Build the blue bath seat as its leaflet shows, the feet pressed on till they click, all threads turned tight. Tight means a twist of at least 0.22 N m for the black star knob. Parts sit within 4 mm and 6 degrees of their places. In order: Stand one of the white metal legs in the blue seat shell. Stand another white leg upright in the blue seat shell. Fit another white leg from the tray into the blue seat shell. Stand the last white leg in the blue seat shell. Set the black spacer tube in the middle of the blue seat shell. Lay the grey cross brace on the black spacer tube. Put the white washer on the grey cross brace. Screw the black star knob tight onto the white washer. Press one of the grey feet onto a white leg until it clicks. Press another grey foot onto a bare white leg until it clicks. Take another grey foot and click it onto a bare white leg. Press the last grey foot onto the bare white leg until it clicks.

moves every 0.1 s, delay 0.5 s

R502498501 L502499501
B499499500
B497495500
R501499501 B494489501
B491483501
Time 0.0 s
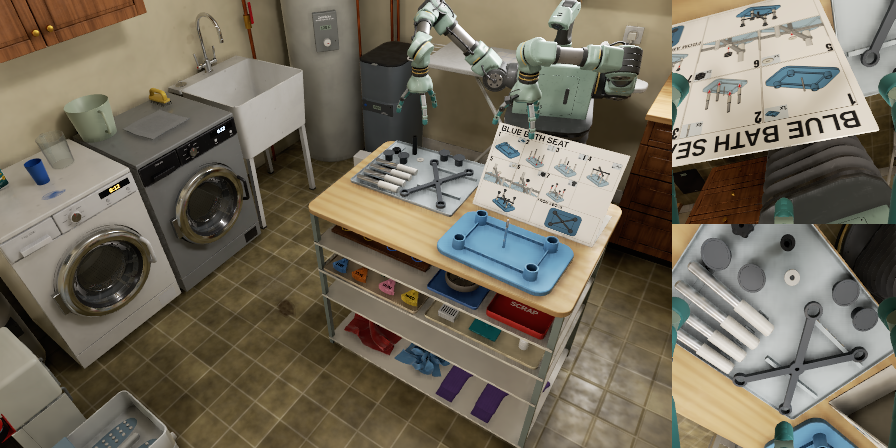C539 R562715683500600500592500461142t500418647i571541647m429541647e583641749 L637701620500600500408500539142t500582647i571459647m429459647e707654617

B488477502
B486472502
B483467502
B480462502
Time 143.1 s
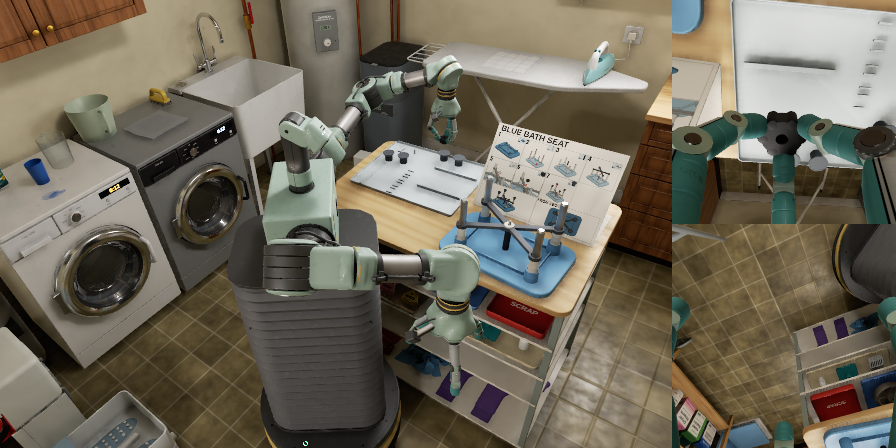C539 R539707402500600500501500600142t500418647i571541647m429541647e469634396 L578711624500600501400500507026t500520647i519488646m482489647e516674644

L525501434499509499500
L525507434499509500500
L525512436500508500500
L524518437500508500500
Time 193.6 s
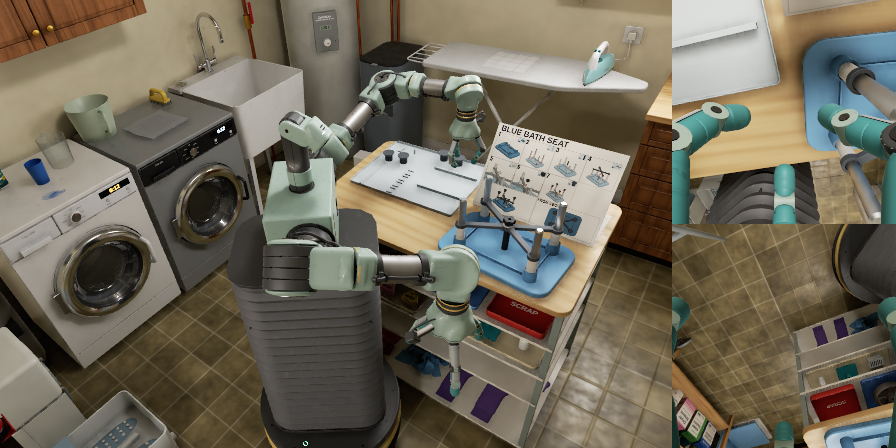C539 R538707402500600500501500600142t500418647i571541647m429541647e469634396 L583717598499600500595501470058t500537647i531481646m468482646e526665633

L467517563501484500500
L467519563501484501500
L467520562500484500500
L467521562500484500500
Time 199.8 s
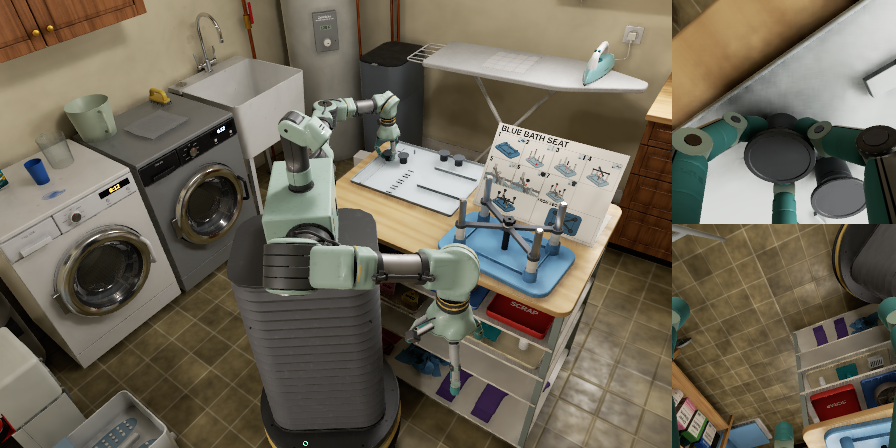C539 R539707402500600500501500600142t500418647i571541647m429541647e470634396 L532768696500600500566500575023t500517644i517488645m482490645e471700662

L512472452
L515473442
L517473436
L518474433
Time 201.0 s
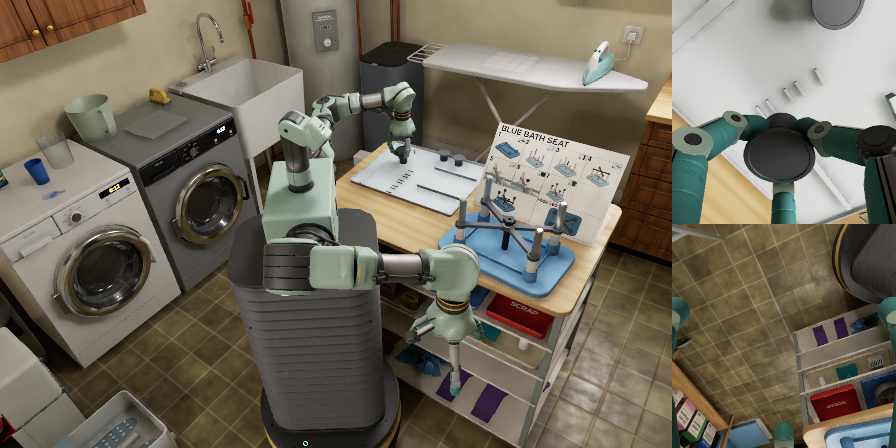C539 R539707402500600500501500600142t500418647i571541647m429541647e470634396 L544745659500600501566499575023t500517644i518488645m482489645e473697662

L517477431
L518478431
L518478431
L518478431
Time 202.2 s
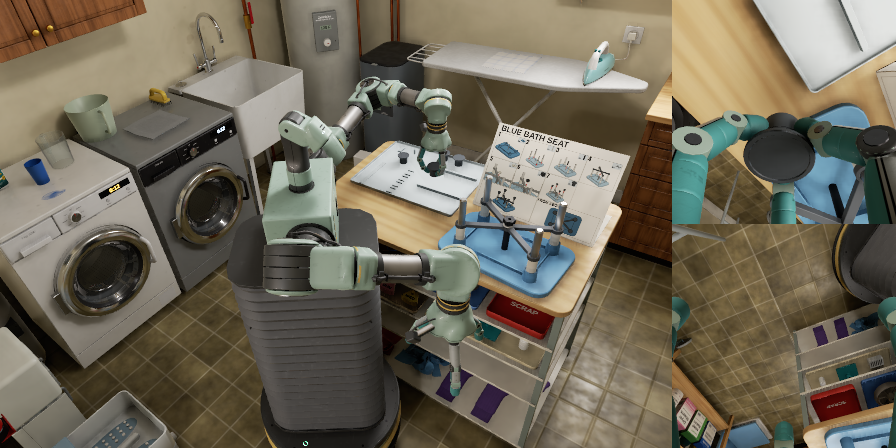C539 R539707402500600500501500600142t500418647i571541647m429541647e469634396 L565723591500600501566499575023t500517644i518489645m482489645e518674642

L515486443
L511490455
L507494469
L504496482
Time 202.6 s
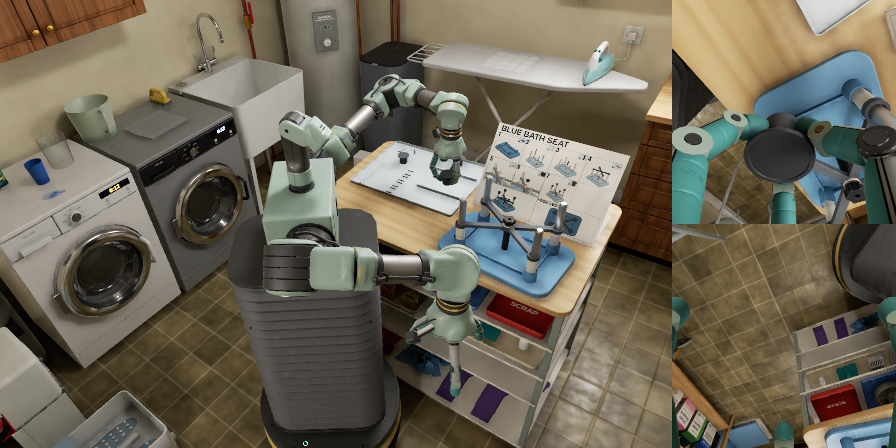C539 R539707402500600500501500600142t500418647i571541647m429541647e469634396 L572717568500600501566499575023t500517644i518489645m482489645e533667626

L502498491
hold
hold
hold
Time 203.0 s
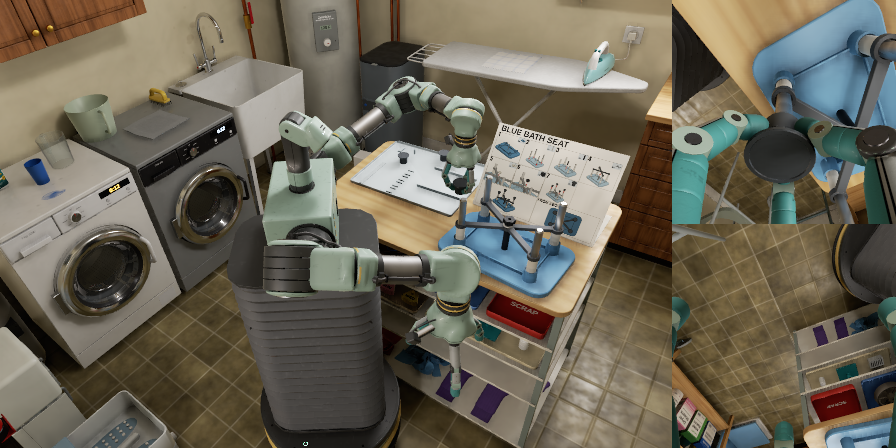C539 R539707401500600500501500600142t500418647i571541647m429541647e469634396 L577714552500600501566499575023t500517644i518489645m482489645e541664612

hold
hold
hold
L498500503
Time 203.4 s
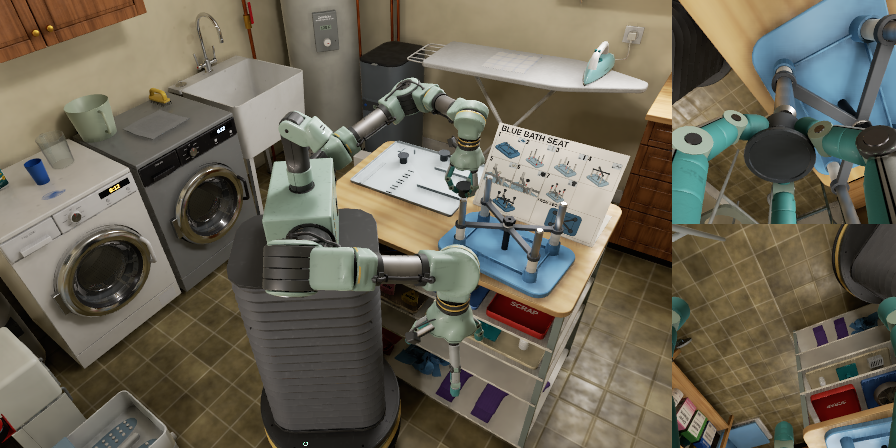C539 R539707402500600500501500600142t500418647i571541647m429541647e469634396 L577714549500600500566500575023t500517644i518489645m482489645e542664610

hold
Lm546526445
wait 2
L500504503499499501500
L501509504498499501500
L501511504
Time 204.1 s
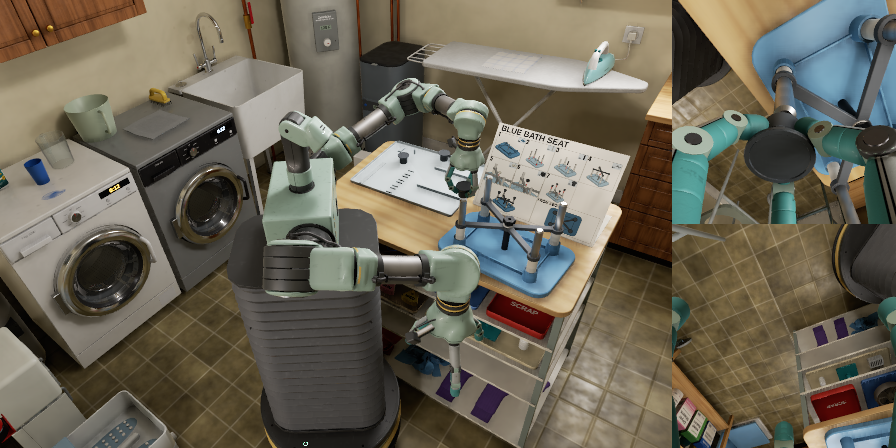C539 R539707401500600500501500600142t500418647i571541647m429541647e469634396 L577714550500600500566500575023t500517644i518489645m482489645e542664610

L501510503498500501500
L500507502t500461470i452527446m544527447
L499506501
L499506501
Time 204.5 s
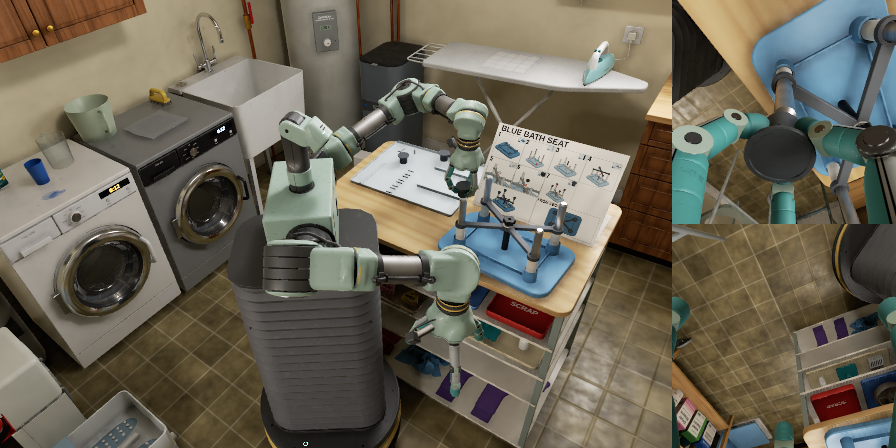C539 R539707401500600500501500600142t500418647i571541647m429541647e469634396 L577715550500600500566500575023t500518644i519490645m483489645e542665611

L498506501
hold
hold
hold
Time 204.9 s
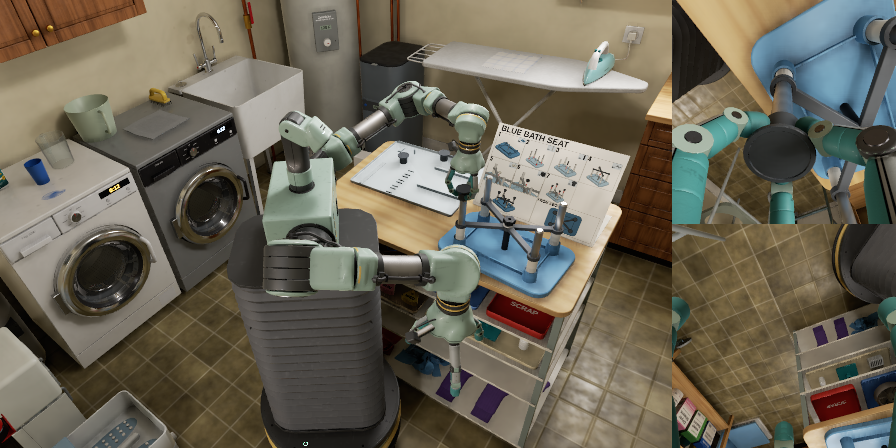C539 R539707402500600500501500600142t500418647i571541647m429541647e469634396 L578718551499600498565502576023t500518644i519490645m484489644e543668612

hold
L499504502
L499509502
L499512502
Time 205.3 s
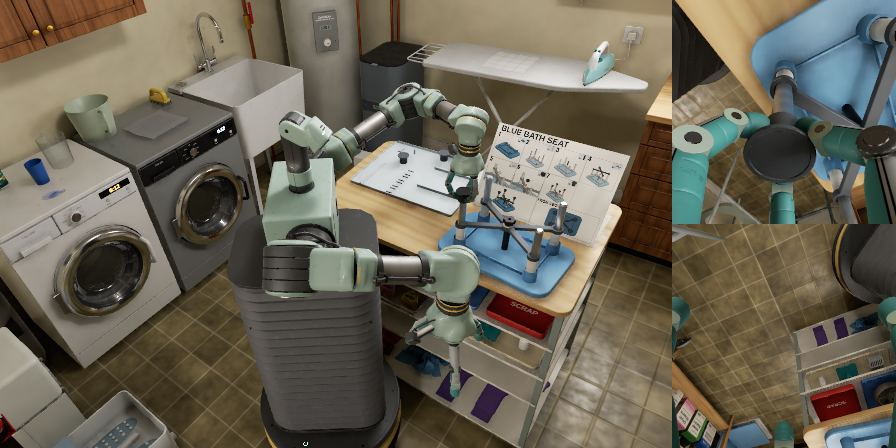C539 R539707401500600500501500600142t500418647i571541647m429541647e469634396 L578720550499600498566502576023t500518644i519490645m484489644e543669612

L499512502
L499511502
L498513501t501461471i452526446m544528448
L499516502
L499518502t500460467i453526448m544527450
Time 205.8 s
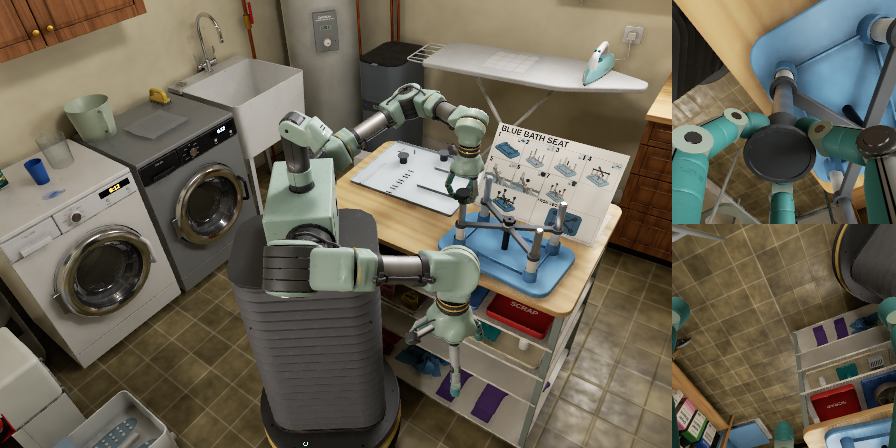C539 R538707401500600500501500600142t500418647i571541647m429541647e469634396 L578722550499600498565502576023t500518644i519490645m484489644e543670612

L499518502
L499516502
L499512502
L499506502
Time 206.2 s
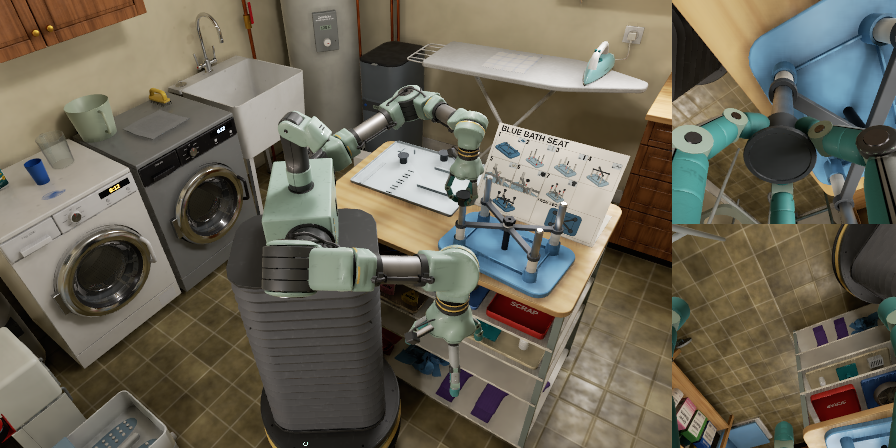C539 R538707401500600500501500600142t500418647i571541647m429541647e469634396 L578723550499600498565502576023t500518644i519490645m483489644e543671613

L499503502
L499499502
L499497502
L499496502
L499495502
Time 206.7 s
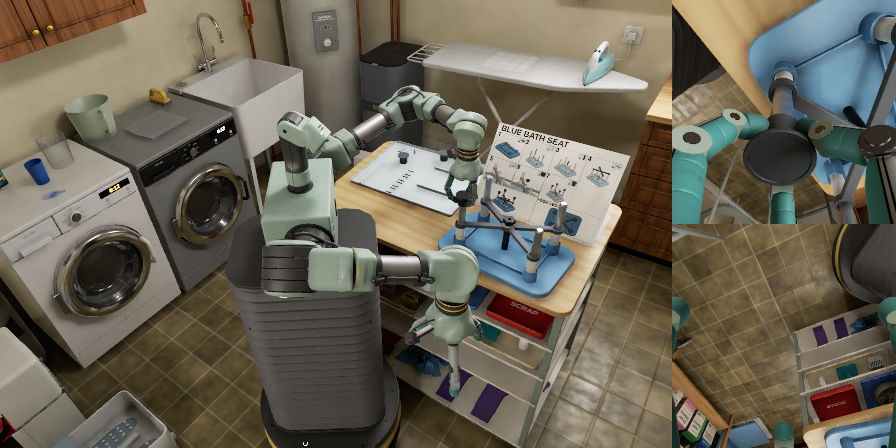C539 R538707401500600500501500600142t500418647i571541647m429541647e470634396 L578723550500600497565502576023t500517643i518489644m483489644e544671613

L499494502
hold
hold
hold
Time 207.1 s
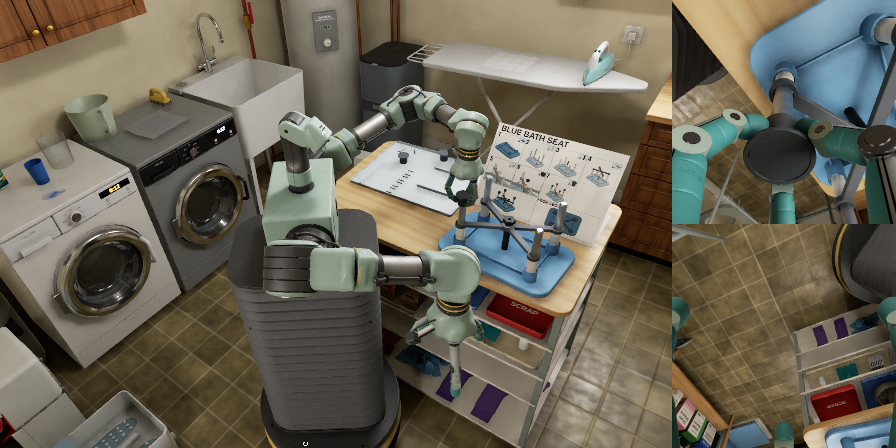C539 R539707401500600500501500600142t500418647i571541647m429541647e470634396 L578723550498600498565503576023t500517643i519489644m483489644e544671612

hold
L498497500t500477487i470517480m528517480
L498499500t500499500i499500500m501500500
Lt500501500i501500500m499500500
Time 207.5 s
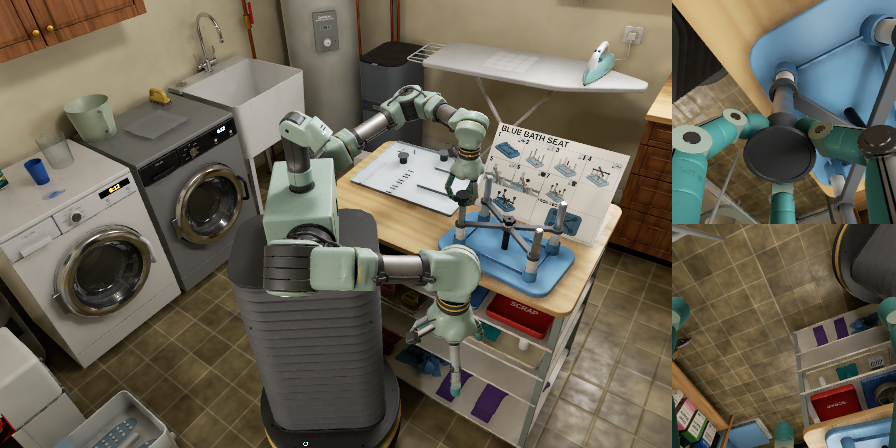C539 R539707402500600500501500600142t500418647i571541647m429541647e469634396 L578723551498600498565503576023t500517644i519490644m483489644e543671613

L498498501t500502500i501499500m499499500
L498489501t500502499i502499499m498499499
L498477502t500508500i506496500m493496500
L498466506t500515501i512493501m487493501
L496462513t500516501i511493501m487493501
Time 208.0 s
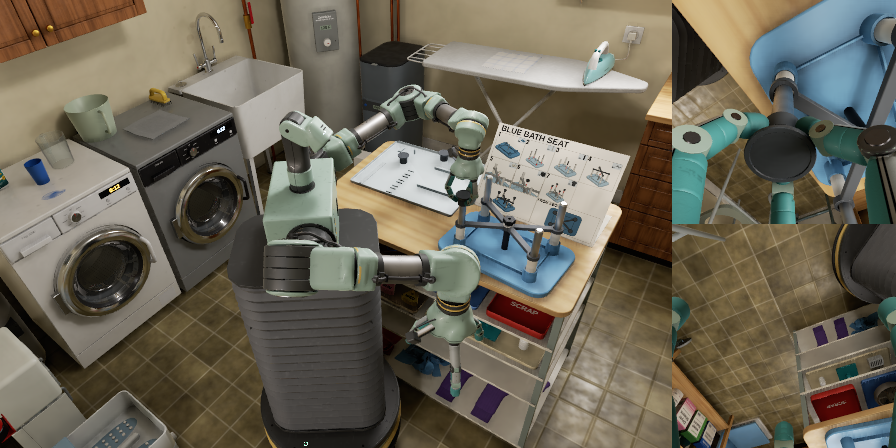C539 R539707402500600500501500600142t500418647i571541647m429541647e469634396 L578723551498600498565503576025t500519645i520489645m483489645e543671613

L493468530t500511501i508495500m490496500
L489482548t500503501i501499500m498499500
L487495562501500500500t500498500m501501500
L486504568t500497500m503502500
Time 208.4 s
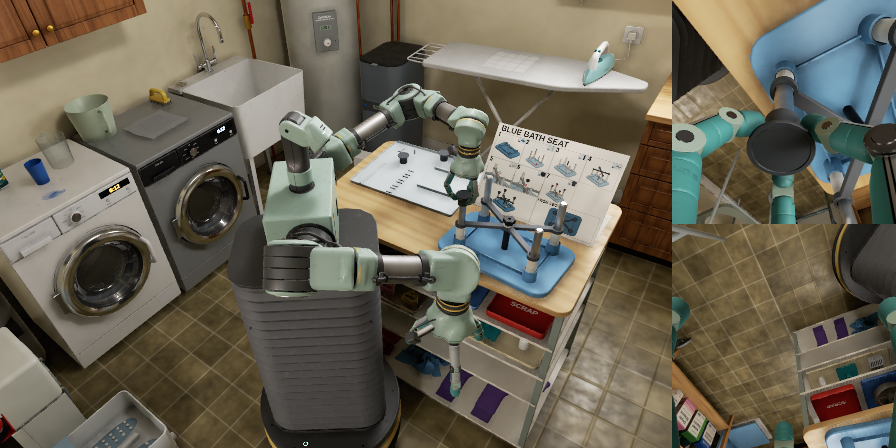C539 R539707402500600500501500600142t500418647i571541647m429541647e469634396 L578719551498600498565502576042t500527645i526486646m475485646e542667612

L485510569
L484513569
L484515568i499500500
L485516568
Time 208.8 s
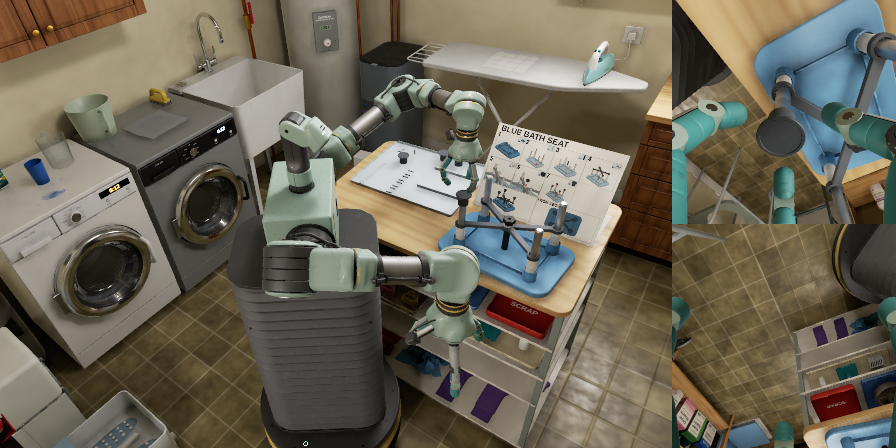C539 R538707401500600500501500600142t500418647i571541647m429541647e469634396 L576710558499600498565502576064t500540646i535480646m465480646e538663617

L485518567
L485520567
L485520567501500499500
L485521567
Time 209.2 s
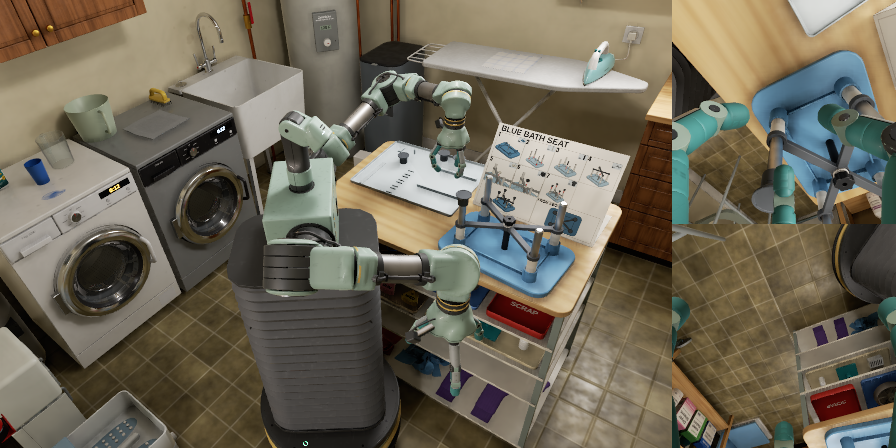C539 R539707402500600500501500600142t500418647i571541647m429541647e469634396 L572713579499600499565502576059t500537646i533481646m468481646e526666632

L485522566
L485522566
L486523565
L486523565
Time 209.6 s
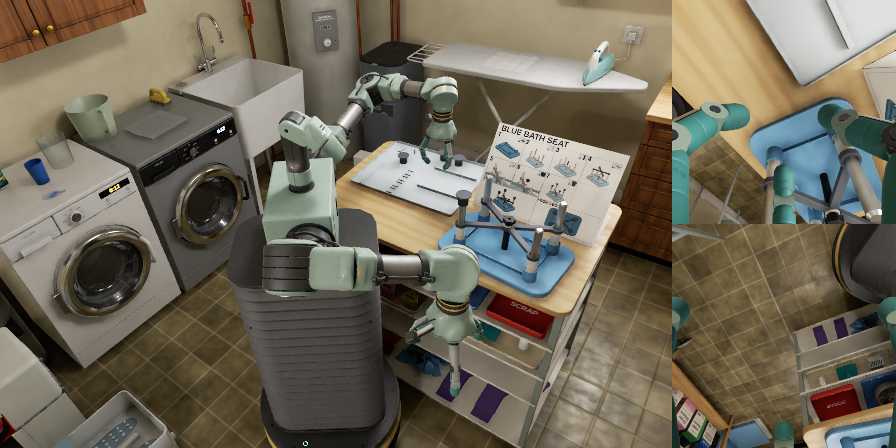C539 R538707402500600500501500600142t500418647i571541647m429541647e469634396 L567718601499600499565502576058t500537646i532481646m468481646e513672645

L486524565
L485525565
L485526565
L485527564
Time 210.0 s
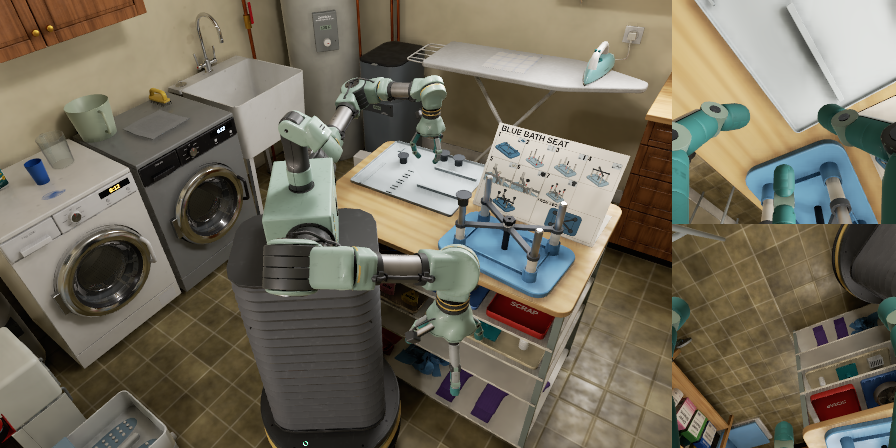C539 R538707402500600500501500600142t500418647i571541647m429541647e469634396 L562726622500600499566501576058t500537646i532481646m468481646e500679654

L486527564
L486528563
L486529562
L486529561
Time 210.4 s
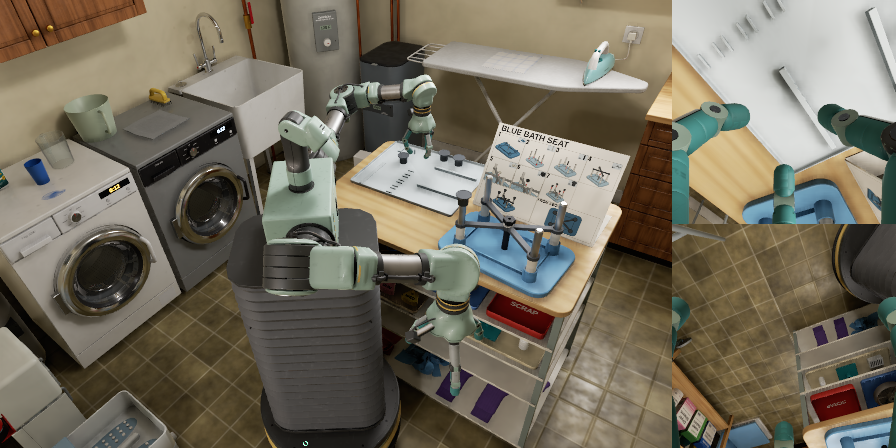C539 R539707402500600500501500600142t500418647i571541647m429541647e469634396 L557734643500600499566501576058t500537646i532481646m468481646e489686658

L487528556502500500500
L488525549
L491518537
L494511525
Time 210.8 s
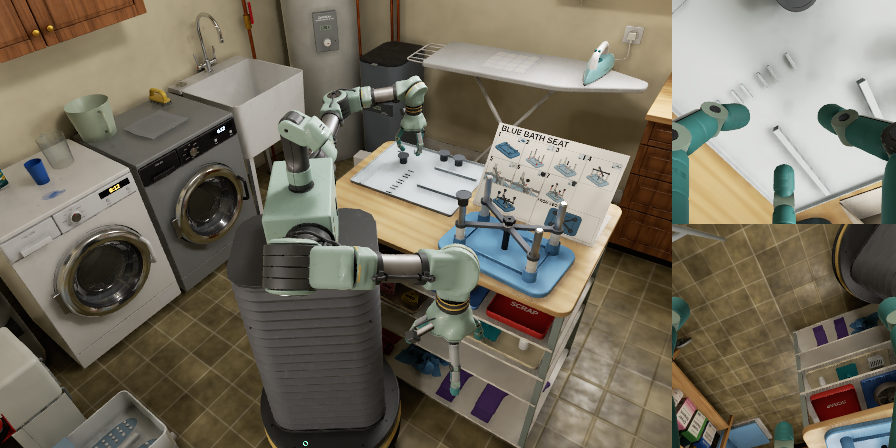C539 R538707402500600500501500600142t500418647i571541647m429541647e470634396 L553743664500600499566501575058t500537646i532481646m468481646e483691660

L496505513
hold
hold
hold
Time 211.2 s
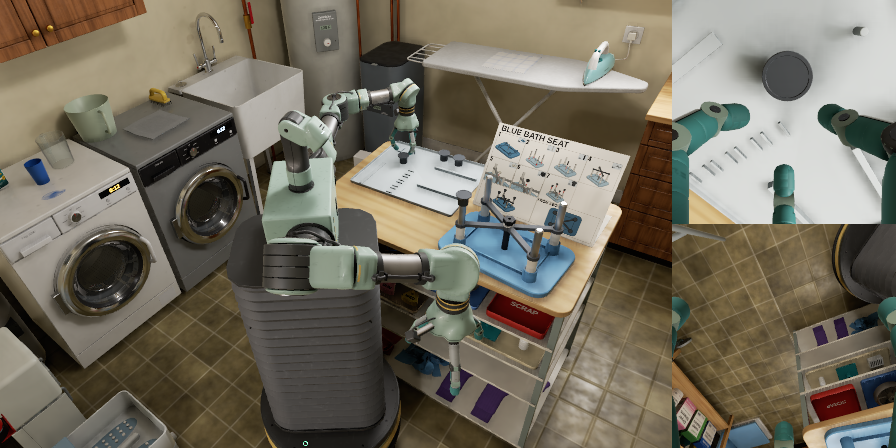C539 R539707402500600500501500600142t500418647i571541647m429541647e470634396 L548753683499600499566501575058t500537646i532481646m468481646e482694661

hold
hold
hold
L500498498
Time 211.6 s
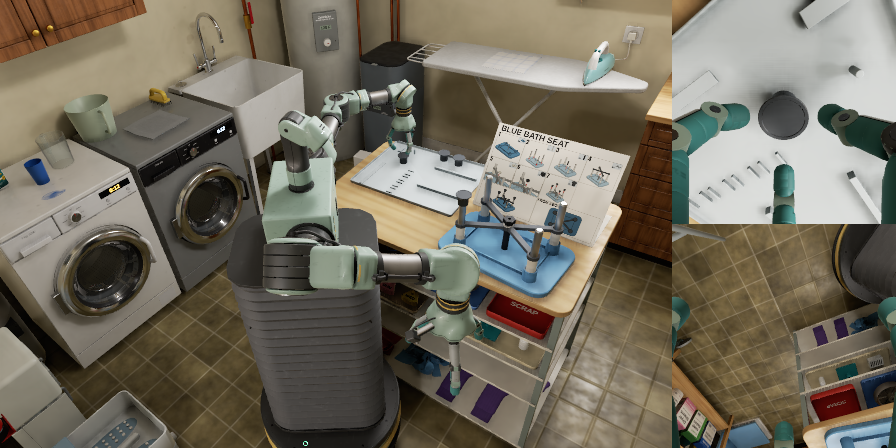C539 R539707402500600500501500600142t500418647i571541647m429541647e470634396 L547756689499600500566500575058t500537646i532481646m468481646e483694661

L500497497
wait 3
L499507499500500499500
L499517498
L499526498
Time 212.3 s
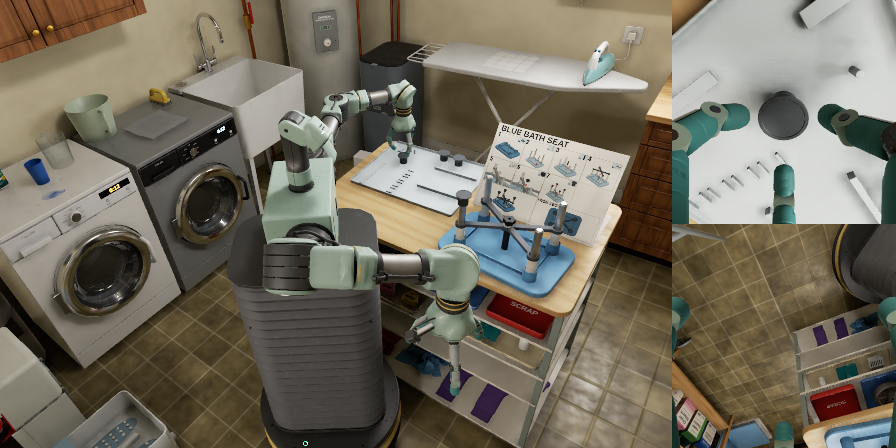C539 R539707402500600500501500600142t500418647i571541647m429541647e470634396 L547756689499600500566500575058t500537646i532481646m468481646e483694661

Re502500500 L499529499e505501499
L499526499
L499520499
L498512499
hold
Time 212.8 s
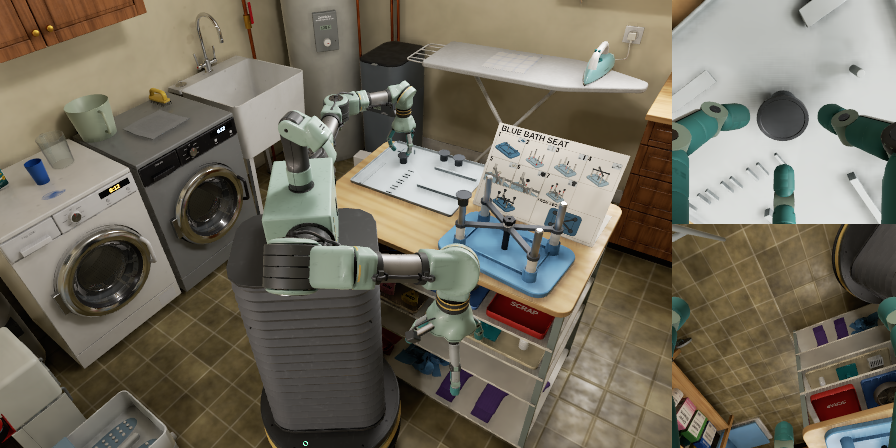C539 R539707402500600500501500600142t500418647i571541647m429541647e470634396 L547759689500600500566500575058t500537646i532481646m468481646e483695661

hold
hold
hold
Lt500496500i496502500m504502500
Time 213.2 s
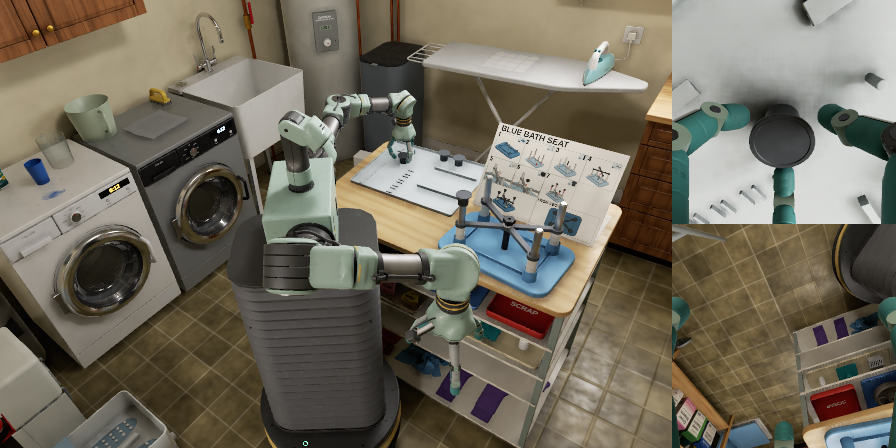C539 R539707402500600500501500600142t500418647i571541647m429541647e470634396 L547768688500600500566500575058t500537646i532481646m468481646e484695660

hold
Lt500495500i496502500m504502500
Lt500496500i496503500m504502500
Lt500496500i496503500m504502500
Lt500496500i496502500m504502500
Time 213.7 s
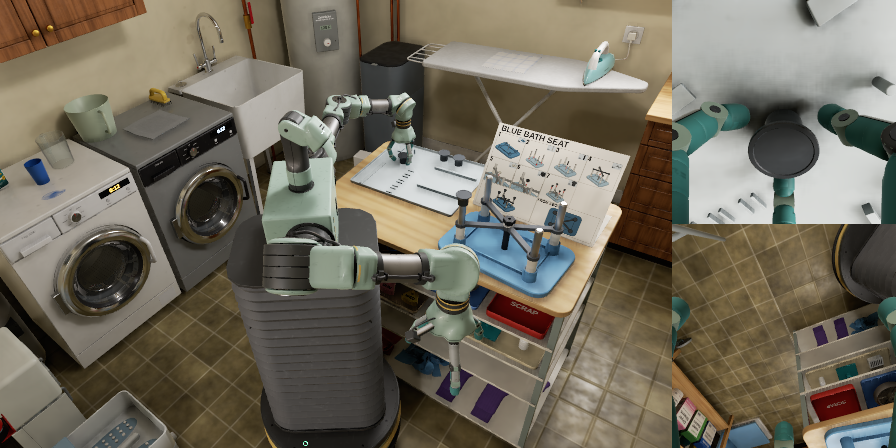C539 R539707402500600500501500600142t500418647i571541647m429541647e470634396 L547769688500600500566500576058t500537646i532481646m468481646e484696660

Lt500496500i496502500m504502500
Lt500496500i496502500m504502500
Lt500496500i496502500m504502500
Lt500496500i496502500m504502500
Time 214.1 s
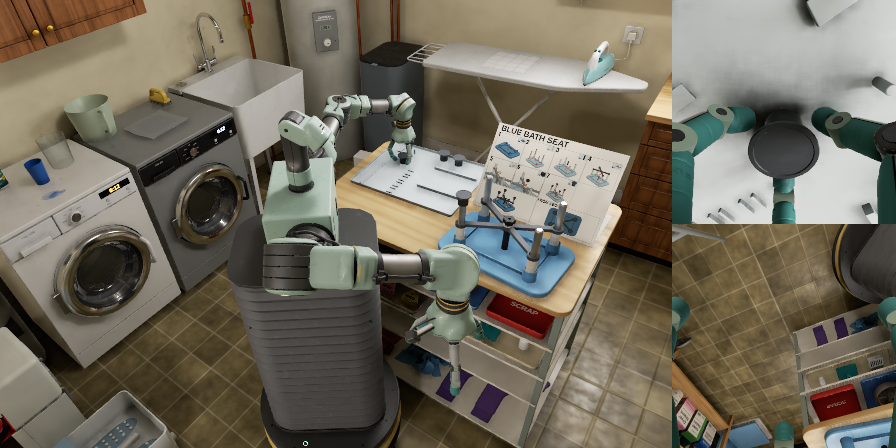C539 R539707402500600500501500600142t500418647i571541647m429541647e470634396 L547769688500600500566500575046t500531646i527484646m473484646e484696660

Lt500496500i496502500m504502500
Lt500496500i496503500m504503500
Lt500501500i499501500m504503500
Lt500483492i478513488m521513488
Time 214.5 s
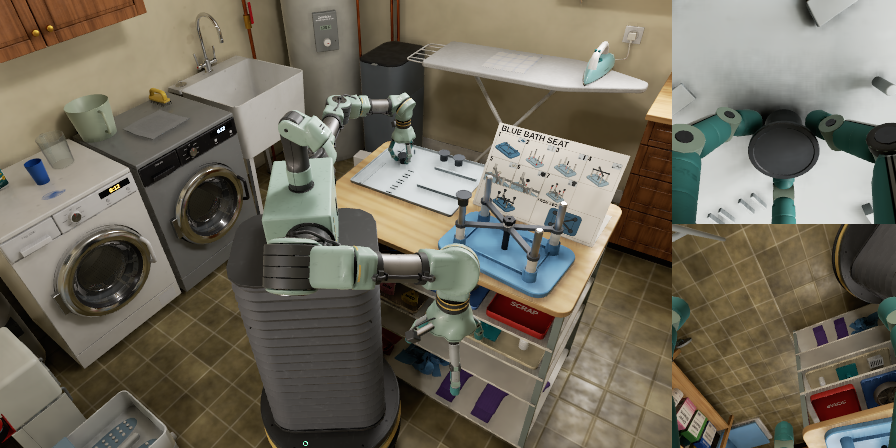C539 R539707402500600500501500600142t500418647i571541647m429541647e470634396 L547769688500600500566500576036t500526646i522487646m478487646e484696660

Lt500466478i460523465m539523466
Lt500456465i453527444m546527445
L499493499t500458466
L499483499t500459467i454527446
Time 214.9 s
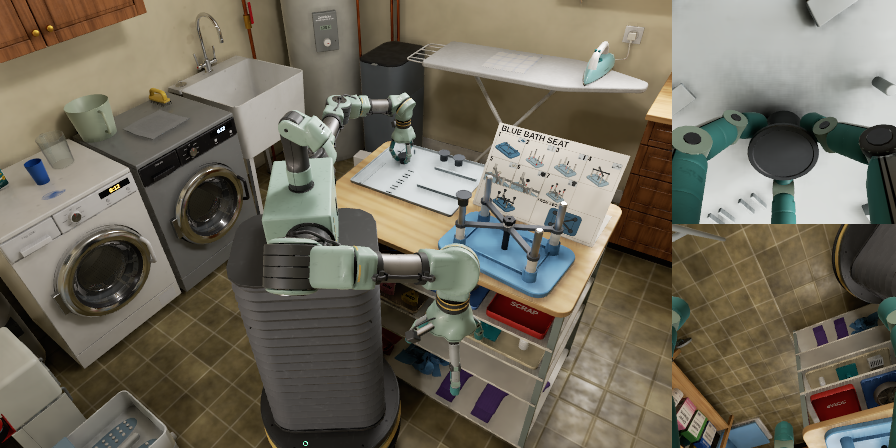C539 R539707402500600500501500600142t500418647i571541647m429541647e470634396 L547769688500600500566500576029t500522647i519488647m481488647e484696660

L500473497t500460468i455528447
L502467494
L506466485
L513467472
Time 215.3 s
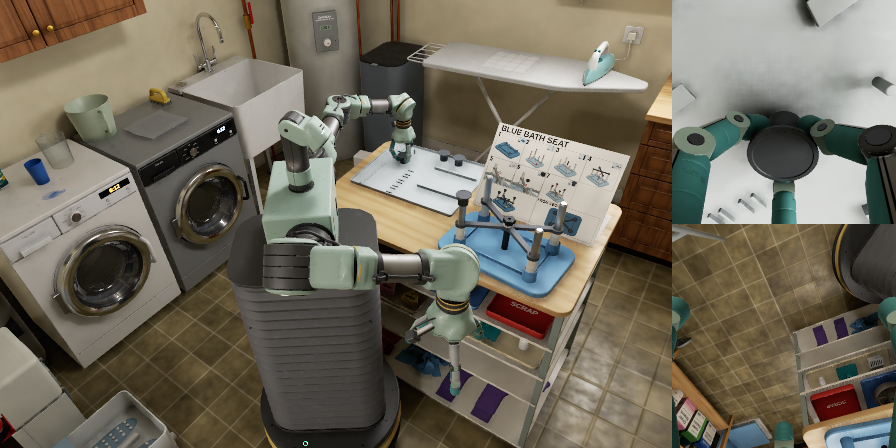C539 R539707402500600500501500600142t500418647i571541647m429541647e470634396 L547769688500600500566500576024t500519645i517489645m483490646e484696660

L519467458
L524467448
L526467442
L527466440
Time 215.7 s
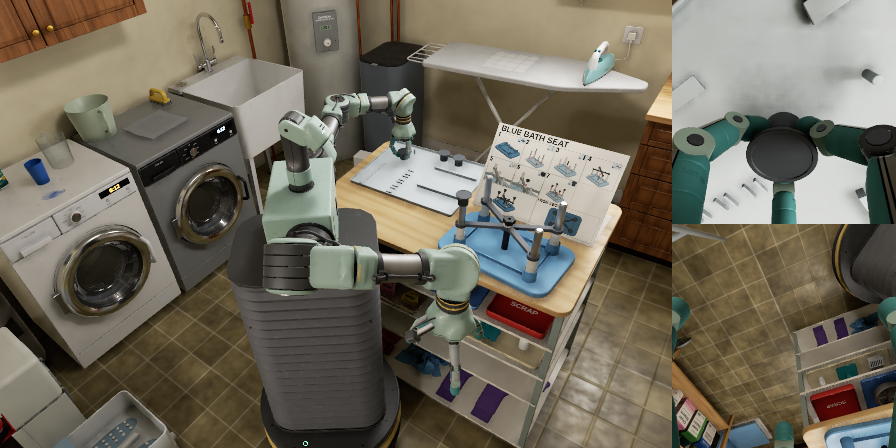C539 R539707402500600500501500600142t500418647i571541647m429541647e470634396 L547763688500600500566499576023t500519644i517489645m483490645e482695661

L527466439
L528466439e530477488
L528467439
L528468438t500461469m546526445
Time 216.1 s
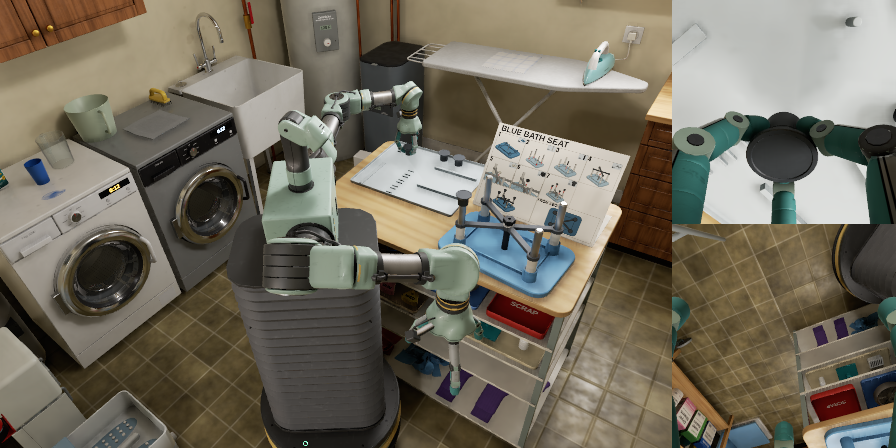C539 R539707402500600500501500600142t500418647i571541647m429541647e470634396 L553753677500600500566499575023t500519644i517489645m483490645e484692660

L527469438
L528469438
L528470438
L528471438
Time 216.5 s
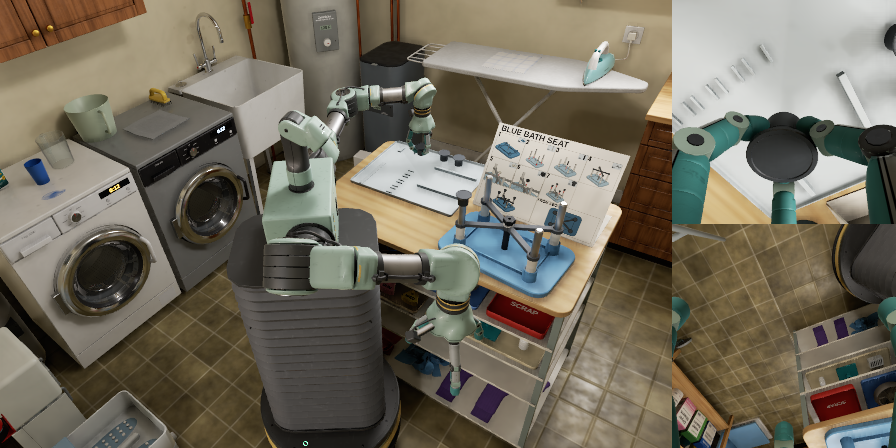C539 R539707402500600500501500600142t500418647i571541647m429541647e470634396 L564741656500600501566499575023t500519644i517489645m483490645e494685657

L528473437
L528474437
L529476436
L529477436
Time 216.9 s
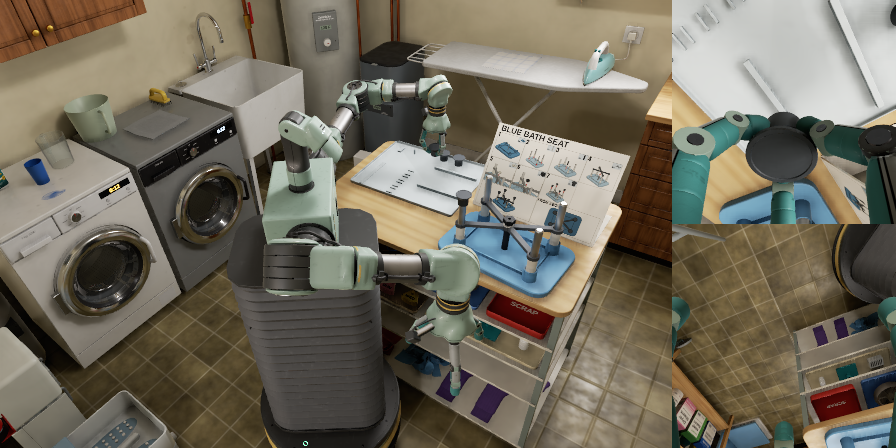C539 R539707402500600500501500600142t500418647i571541647m429541647e469634396 L574731636500600501566499576023t500519644i517490645m483489645e506678651

L529479435
L529481435
L529484437
L528487439
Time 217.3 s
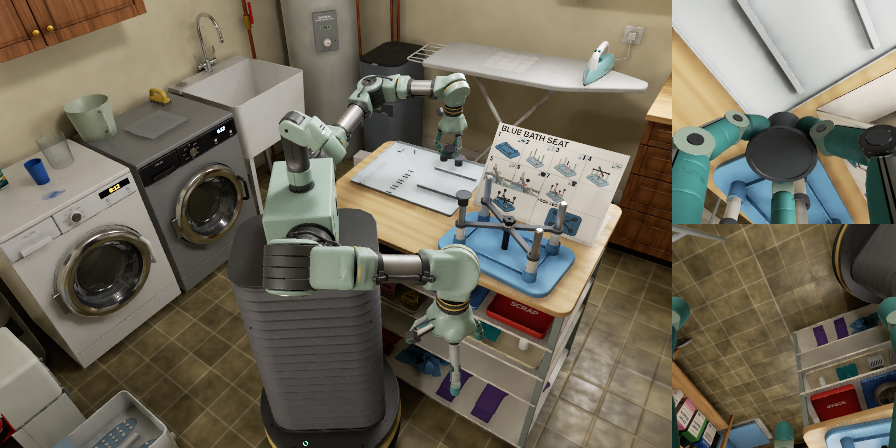C539 R539707402500600500501500600142t500418647i571541647m429541647e469634396 L584723617500600501566499576023t500519644i517490645m483489645e520671640

L524490448
L518493460
L511495473
L506497485
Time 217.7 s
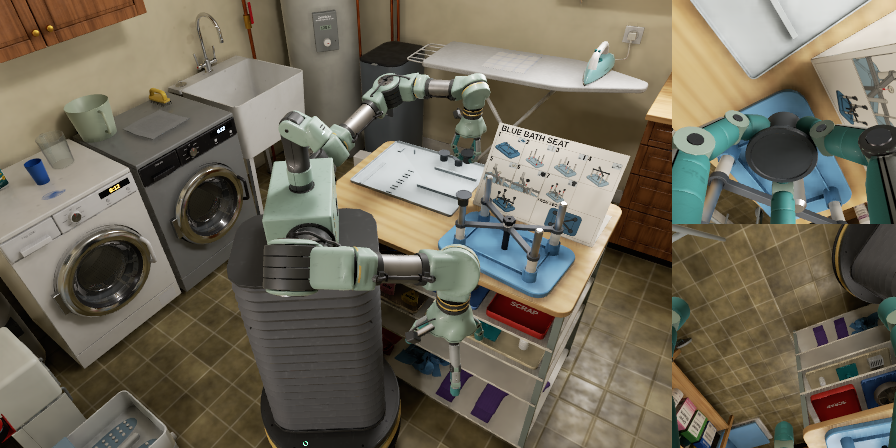C539 R539707402500600500501500600142t500418647i571541647m429541647e469634396 L593717599500600501566499576023t500519644i517490645m483489645e530667630

L502498492499500499500
hold
hold
hold
